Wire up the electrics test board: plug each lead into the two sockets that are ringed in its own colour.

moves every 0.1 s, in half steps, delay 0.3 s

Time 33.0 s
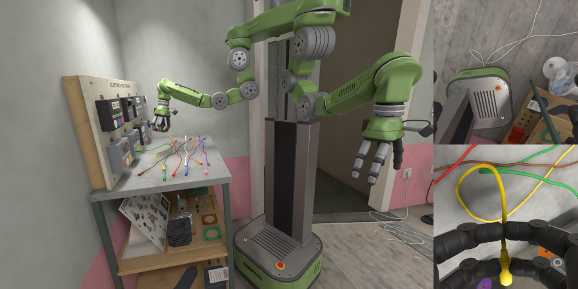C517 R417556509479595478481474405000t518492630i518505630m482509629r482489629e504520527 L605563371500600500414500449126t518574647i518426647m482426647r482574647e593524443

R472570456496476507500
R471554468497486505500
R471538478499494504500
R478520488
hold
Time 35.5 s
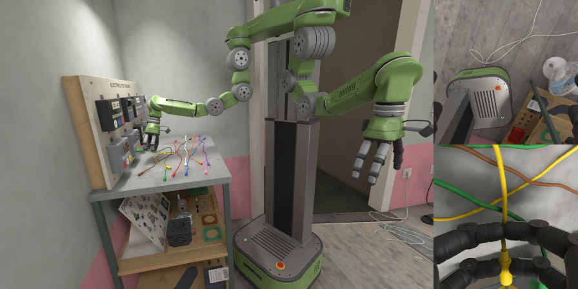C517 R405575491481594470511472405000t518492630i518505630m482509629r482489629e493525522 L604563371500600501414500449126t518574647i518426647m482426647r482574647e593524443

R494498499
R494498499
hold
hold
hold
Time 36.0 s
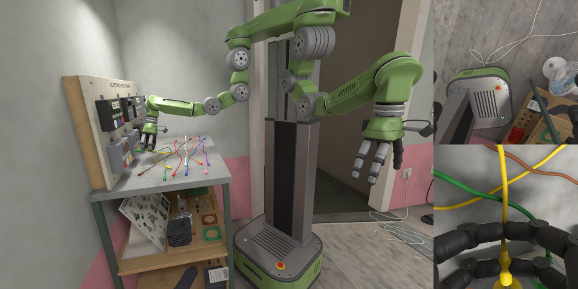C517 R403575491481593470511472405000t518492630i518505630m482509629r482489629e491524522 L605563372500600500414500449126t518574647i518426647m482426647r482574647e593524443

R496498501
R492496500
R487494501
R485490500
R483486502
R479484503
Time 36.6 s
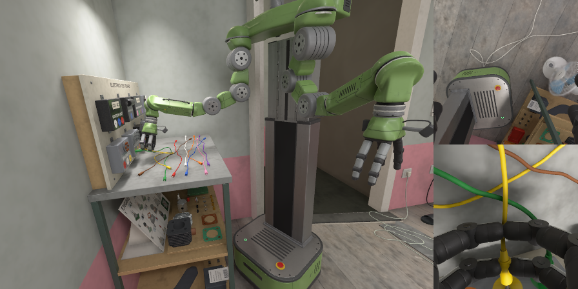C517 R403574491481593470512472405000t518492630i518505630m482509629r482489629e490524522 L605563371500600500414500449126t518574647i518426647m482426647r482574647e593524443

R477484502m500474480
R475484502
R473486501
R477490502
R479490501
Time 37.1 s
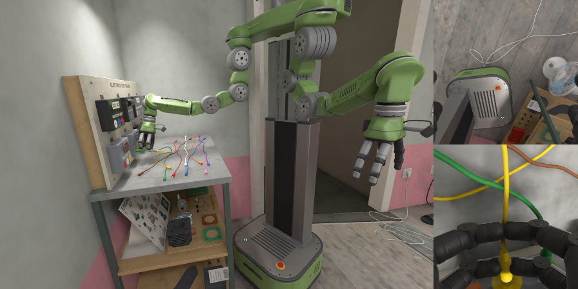C517 R400573491482594470511472405000t518492630i518505630m482510630r482489629e487522522 L605563371500600501414500449126t518574647i518426647m482426647r482574647e593524443

hold
hold
R491494502t500518487i500473477m500474480r500526481
R500498502t500505504i500486498m500486499r500514500
R501500502t500469520i500529520m500526520r500474520
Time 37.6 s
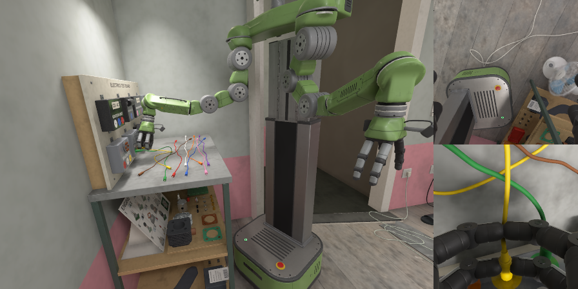C517 R400573491482594471511472405000t518492630i518505630m482510630r482489629e486522521 L605563371499600501414500449126t518574647i518426647m482426647r482574647e593524443

Rt500438516i500565516m500560517r500441517
Rt500438506i500569507m500560508r500441508
R503500495498500500500t500464496i500550494m500553496r500461497
R512488485i500537489m500552488
R526470480i500533487m500553483r500495499
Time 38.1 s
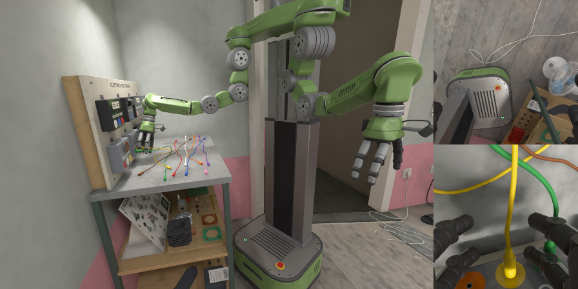C517 R400573494480594470510472405106t518431648i518553652m482539653r482435649e488523523 L604562372500600500414500450126t518574647i518426647m482426647r482574647e593524443

R545450468500490502500i500531486m500555479
R561434456500482502500i500527486m500558475
R567432449502468500500i500518489m500566471
R563446454509458498500i500511493m500533483
R556450461511452497500i500503498m500487507
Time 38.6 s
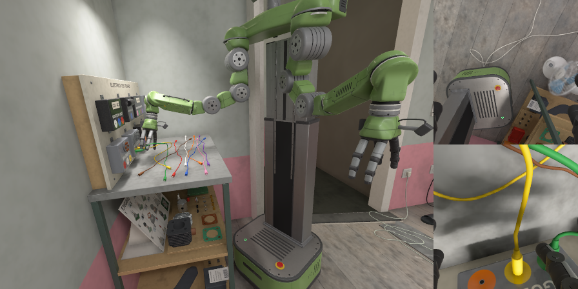C517 R406566492481594471513473405126t518426646i518582643m482563652r482426647e494522522 L604562372500600500414500450126t518574647i518426647m482426647r482574647e593524443

R551454461512448495500i500496502m500478513
R540466448512446495500i500491505m500481510
R528478433511446497500t500501501i500488506m500490504
R519488416513446497500i500488506
R515496411513448497500i500490505
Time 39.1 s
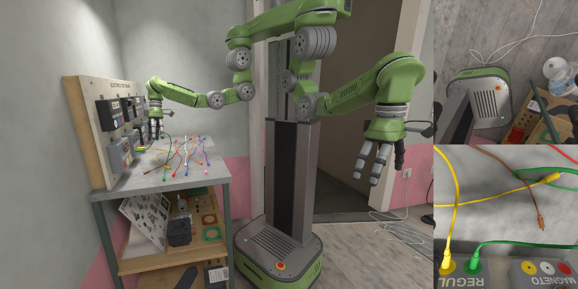C517 R422553476497597476556482419126t518425646i518585641m482577646r482426647e495515516 L604562372500600500414500449126t518574647i518426647m482426647r482574647e593524443

R512512414511448497500i500494503
R509530424511448497500
R506544436511452499500
R505550448509458498500i500507497
R506548460506468500500i500507497
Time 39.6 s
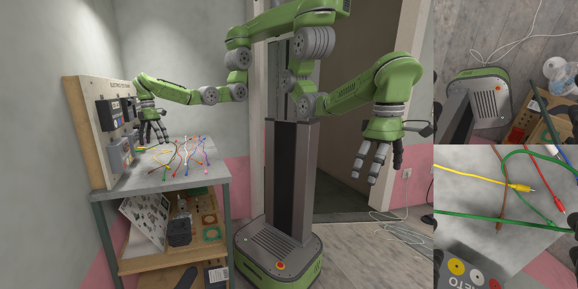C517 R425556456508599489586488450125t518426647i518567649m482574646r482426647e485510502 L604563371500600501414500449126t518574647i518426647m482426647r482574647e593524443

R504538470504482501500i500503499
R502522484502492500500
hold
hold
hold
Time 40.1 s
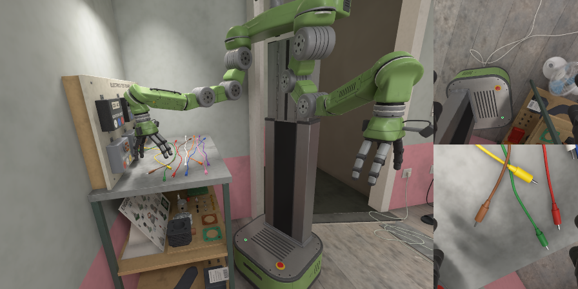C517 R426567446511599498596489473126t518426647i518574647m482574646r482426647e481511493 L605563371500600501414500449126t518574647i518426647m482426647r482574647e593524443

hold
hold
hold
R509508498500514502500
R516516494500526502500
R520518493500532502500
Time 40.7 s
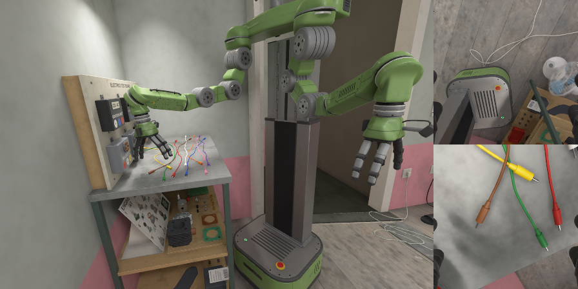C517 R426567446511599497596489473126t518426647i518574647m482574646r482426647e482511493 L605563371500600501414500449126t518574647i518426647m482426647r482574647e593524443

R518518492500532500500
R518518492500532500500
R519518490500532502500
R518518492500532502500
R515520491500530500500e512518501
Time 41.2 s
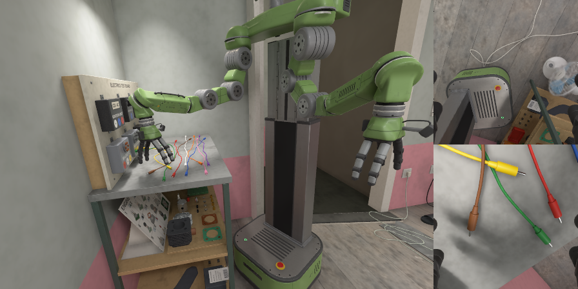C517 R430572443508600495584490447126t518426647i518574647m482574646r482426647e486514494 L605563371500600501414500449126t518574647i518426647m482426647r482574647e593524443

R507530498500520500500
R501538504
R499532506
R499524504
R500510502
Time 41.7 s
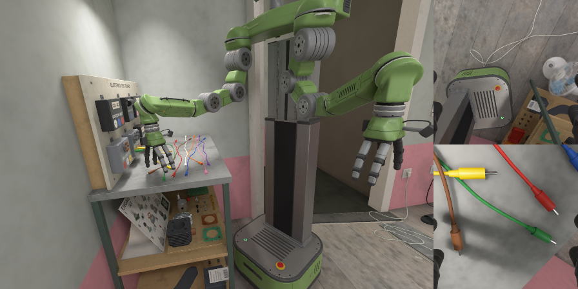C517 R433578442506600494571491431126t518426647i518574647m482574646r482426647e489519495 L605563371500600500414500449126t518574647i518426647m482426647r482574647e593524443

hold
R499490504
R499484506
R499476504
R501472502
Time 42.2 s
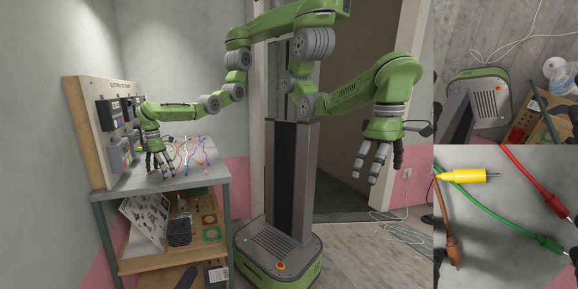C517 R433583442506600494572491431126t518426647i518574647m482574646r482426647e489520495 L605563371500600501414500449126t518574647i518426647m482426647r482574647e593524443

R501480502
hold
hold
hold
R500498502t500506500i500494500m500494500r500506500
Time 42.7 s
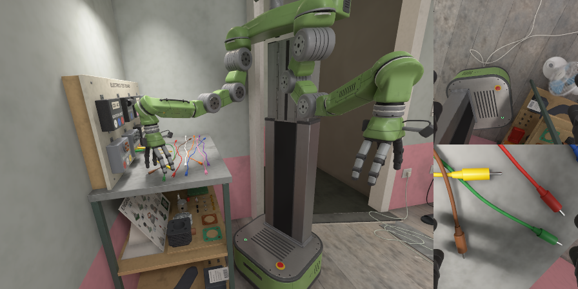C517 R432578443506600494572491431126t518426647i518574647m482574646r482426647e489518495 L605563371500600501414500449126t518574647i518426647m482426647r482574647e593524443

R499498504t500511500i500489500m500488501r500511500
R498498508502500500500t500511499i500489499m500488500r500511499
R496498509t500508499i500490499m500489499r500510499
R493498513501500502500t500506500i500489500m500490500r500511500
R492498515503500503500t500505500i500488500m500489500r500512500
R492496516504500501500t500506500i500488500m500488500r500512500
R490496516504500501500t500507500i500488497m500489498r500512497
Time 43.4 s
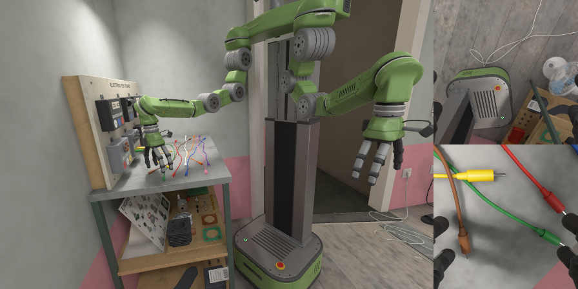C517 R431577444506600495572492431103t518440647i518559646m482558647r482441646e488518495 L605563371500600501414500449126t518574647i518426647m482426647r482574647e593524443

R489498518504500501500t500508500i500488491m500488492r500512491
R489498520504500501500t500508500i500487486m500487486r500513486
R489496518504500501500t500509497i500489488m500488487r500512488
R490496516504500501500t500509493i500489493m500490492r500511493
R490498516504500501500t500509490i500490497m500490497r500510497
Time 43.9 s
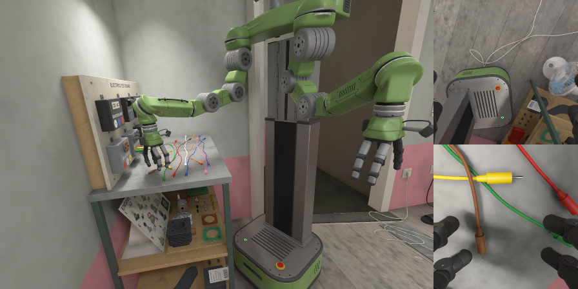C517 R428577449505600499572496430068t518452647i518536638m482536639r482464638e487518496 L605563371500600501414500449126t518574647i518426647m482426647r482574647e593524443

R492500515503500503500t500512487i500494499m500494499r500506499
R493498513503500503500t500511491i500494500m500494500r500506500
R495498511t500508495i500496500m500496500
R498498508502500500500t500506499
R499498506t500505500
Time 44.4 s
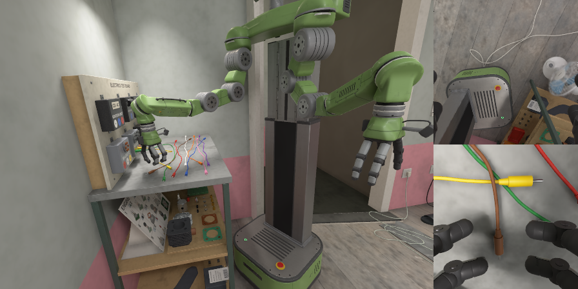C517 R425577452503600502572499430040t518468634i518524631m482524631r482476631e486517496 L605563371500600501414500449126t518574647i518426647m482426647r482574647e593524443

Rt500504500
Rt500504498i500496498m500496498r500504498
Rt500502500i500500499m500500499r500500499
Rt500502500i500501500m500501500r500499500
R501502502500502500500
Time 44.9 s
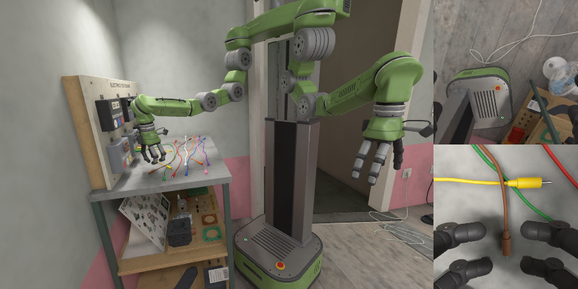C517 R424577453503600503572500430027t518477631i518520631m482521631r482480631e485517496 L605563371500600501414500449126t518574647i518426647m482426647r482574647e593524443

R502518499503512497500
R503534497505522495500
R503540497503522497500
R502540499500516498500
R503532503500508498500
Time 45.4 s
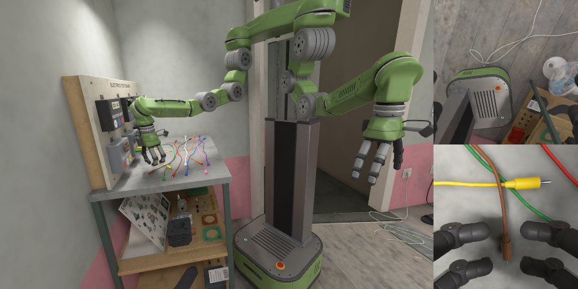C517 R425582453506600505564500423025t518480631i518520630m482521630r482480631e484517495 L605563371500600501414500449126t518574647i518426647m482426647r482574647e593524443

R503520503
R503510503
hold
hold
R500500502t500503500i500498500m500497500r500502500
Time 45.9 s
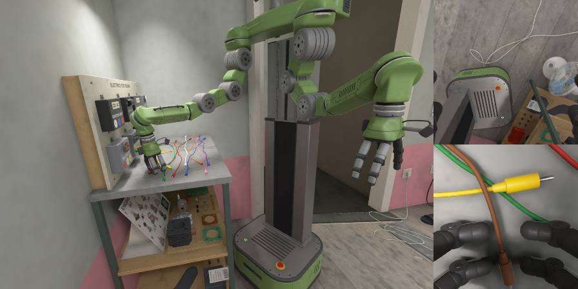C517 R425588453507600505560500420025t518480631i518520630m482521630r482480630e483518494 L605563371500600501414500449126t518574647i518426647m482426647r482574647e593524443

Rt500505500i500495500m500495500r500505500
R500500500
Rt500503500i500495500m500495500r500504500
Rt500502500i500495500m500496500r500504500
Rt500503500i500495500m500496500r500504500
Rt500503500i500495500m500496500r500504500
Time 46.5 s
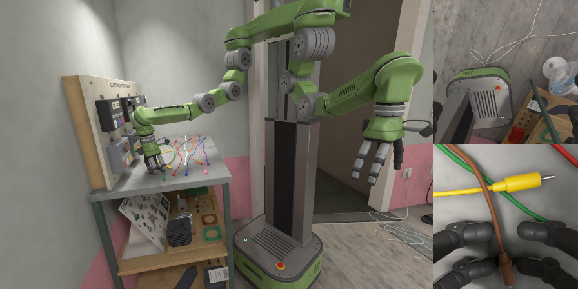C517 R425588452507600505560500420016t518484631i518516630m482516630r482484630e483518494 L605563371500600501414500449126t518574647i518426647m482426647r482574647e593524443

Rt500504500i500495500m500500501r500501501
Rt500504500i500495500m500501500r500499500
Rt500504500i500495500m500501500r500499500
Rt500504500i500495500
Rt500505499i500495499
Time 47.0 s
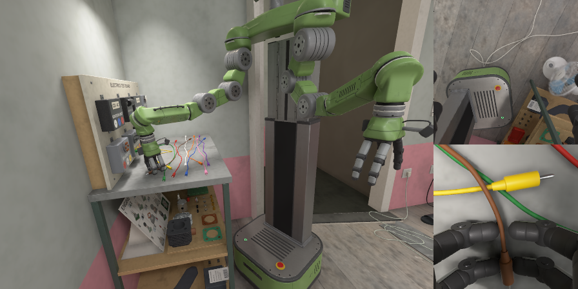C517 R425588452507600505560500420003t518489631i518508631m482513631r482487631e483518494 L605563371500600501414500449126t518574647i518426647m482426647r482574647e593524443

Rt500501499i500494499
Rt500508494i500488492m500489495r500510495
Rt500515488i500478483m500479487r500521487
Rt500521483i500472474m500473479r500527479
Ri500473476m500474480r500526480
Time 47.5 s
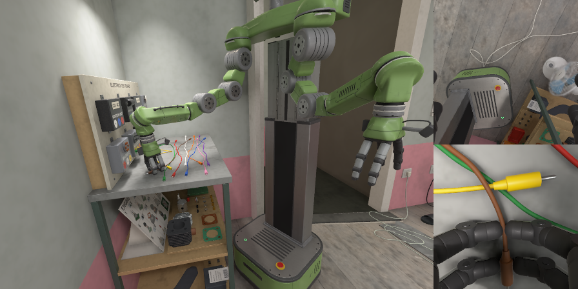C517 R425588452507600505560500420000t518490632i518506632m482513630r482487630e483518494 L605563371500600501414500449126t518574647i518426647m482426647r482574647e593524443

Rt500517487i500475480m500475481r500525482
hold
hold
hold
hold
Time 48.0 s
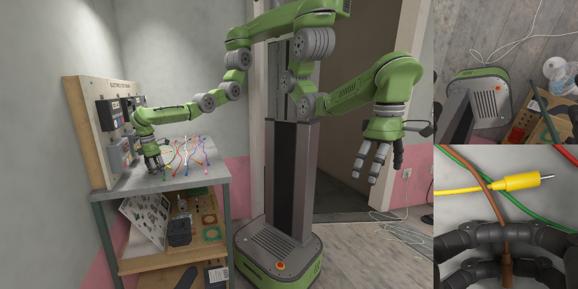C517 R425588452507600505560500420000t519494629i518503629m482511629r482490628e483518494 L605563371500600501414500449126t518574647i518426647m482426647r482574647e593524443

R501494502
R501488502
R501478502
R501468502
R501458502
R501454502
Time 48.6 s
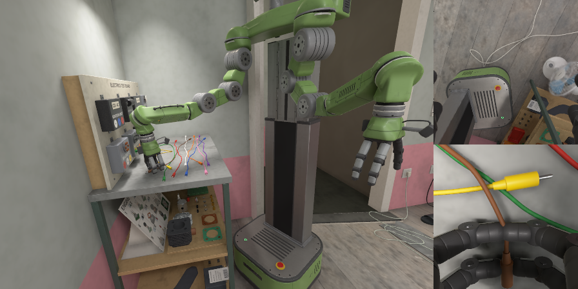C517 R425586452507600505560500420000t519493629i518503629m482511629r482490628e483517494 L605563371500600501414500449126t518574647i518426647m482426647r482574647e593524443

R500470500
hold
R501498502
R501498502
hold
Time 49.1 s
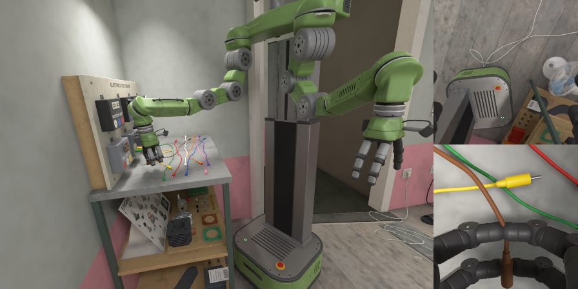C517 R425578452507600505560500420000t519493629i518503629m482511629r482490628e483514494 L605563371500600501414500449126t518574647i518426647m482426647r482574647e593524443

R503492505500502502500
R508472518499504504500
R514448535499508504500
R519426548499510506500
R521412557496512507500
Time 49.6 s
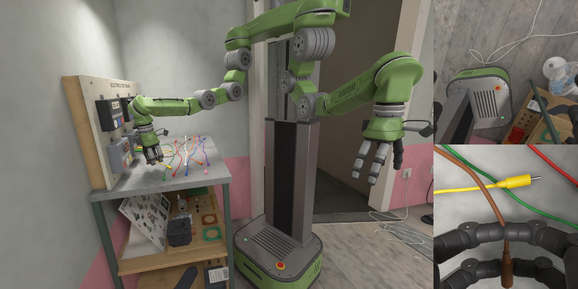C517 R426574455506600504558500419000t519493629i518503629m482511629r482490628e485514496 L604563371500600501414500449126t518574647i518426647m482426647r482574647e593524443

R519408563496514507500e533480539
R511410569498514508500i500475479e526480537
R495428583498514508500e519480540 Le500500500
R479450598498516508500
R470462610498516508500
